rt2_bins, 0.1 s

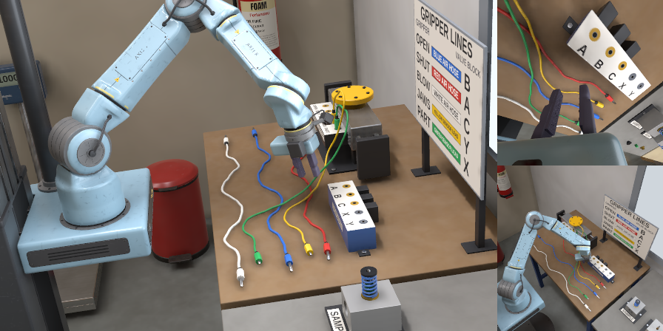R 574 -88 116, 22 -3 -97, 78 -59 20, 27. Camera 370 -1591 870, 4 90 -43, 99 -9 -11

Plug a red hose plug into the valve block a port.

0 127 116 126 123 135 140 158
